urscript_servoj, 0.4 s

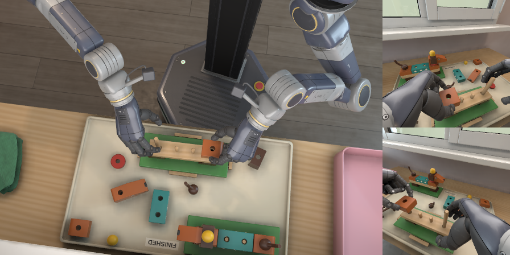R joints 58 87 -99 118 67 -39 66, 435 -63 141, -12 49 -86, 97 24 0, 57, tips 15 11 124, 21 82 126, 4 82 126, -13 83 122, -27 85 109. L joints 65 39 -82 132 32 -79 70, 420 90 150, 12 -57 -81, -98 -20 -1, 24, tips 15 -20 124, 14 -73 125, 7 -45 63, -10 -42 56, -22 -41 51. Torso joints 457. Base. Camera 645 103 1053, -27 -9 -96, -33 94 0
servoj([1.0038, 1.5252, -1.7316, 2.0612, 1.1753, -0.6762, 1.1542]) # right
rq_move(104) # right
set_thumb([0.015, 0.011, 0.124]) # right
set_index([0.021, 0.082, 0.126]) # right
set_middle([0.004, 0.082, 0.126]) # right
set_ring([-0.013, 0.083, 0.122]) # right
set_little([-0.027, 0.085, 0.109]) # right
servoj([1.1403, 0.6835, -1.4364, 2.3122, 0.5575, -1.3783, 1.2176]) # left
rq_move(191) # left
set_thumb([0.015, -0.020, 0.124]) # left
set_index([0.014, -0.073, 0.125]) # left
set_middle([0.007, -0.045, 0.063]) # left
set_ring([-0.010, -0.042, 0.056]) # left
set_little([-0.022, -0.041, 0.051]) # left
set_torso([0.457])
set_base([0.000, 0.000, 0.0000])

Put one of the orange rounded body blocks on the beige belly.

set_thumb([0.015, 0.010, 0.124]) # right
set_middle([0.004, 0.083, 0.126]) # right
servoj([1.1826, 0.6509, -1.4896, 2.3054, 0.5263, -1.3494, 1.1942]) # left
rq_move(231) # left
set_thumb([0.016, -0.041, 0.119]) # left
set_index([0.018, -0.051, 0.119]) # left
set_ring([-0.010, -0.043, 0.056]) # left
set_little([-0.021, -0.042, 0.051]) # left
set_base([0.000, 0.000, -0.0001])
